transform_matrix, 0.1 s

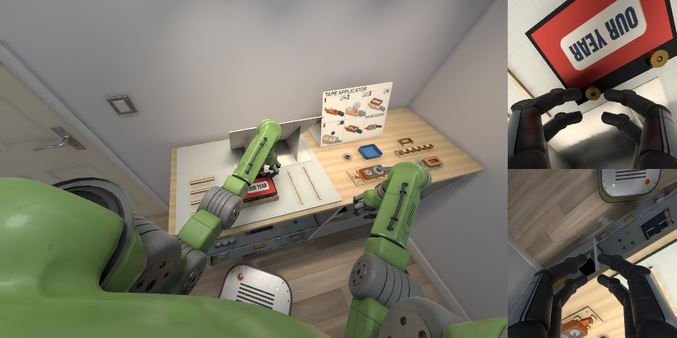R 472 -326 92, 0 0 -100, 6 100 0, 15, tips 19 -15 146, 18 16 147, -18 15 147, -18 -16 146. L 558 99 80, 0 0 -100, 2 100 0, 28, tips 18 22 131, 18 -21 131, -18 -21 130, -18 21 130. Base. Head 16 54. Camera 104 19 745, 56 16 -81, 28 -96 0
right matrix: -0.998 0.061 -0.004 0.472 0.061 0.998 0.002 -0.326 0.004 0.002 -1.000 0.092; gripper: 0.015; thumb: 0.019 -0.015 0.146; index: 0.018 0.016 0.147; middle: -0.018 0.015 0.147; ring: -0.018 -0.016 0.146
left matrix: -1.000 0.021 -0.003 0.558 0.021 1.000 -0.001 0.099 0.003 -0.001 -1.000 0.080; gripper: 0.028; thumb: 0.018 0.022 0.131; index: 0.018 -0.021 0.131; middle: -0.018 -0.021 0.130; ring: -0.018 0.021 0.130
base: 0.000 0.000 0.000
head: 0.285 0.950

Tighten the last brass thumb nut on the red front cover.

right matrix: -0.998 0.061 -0.004 0.472 0.061 0.998 0.001 -0.326 0.004 0.001 -1.000 0.092; index: 0.018 0.015 0.146; middle: -0.018 0.015 0.146
left matrix: -0.880 -0.474 -0.003 0.556 -0.474 0.880 -0.002 0.108 0.003 0.000 -1.000 0.080; gripper: 0.027
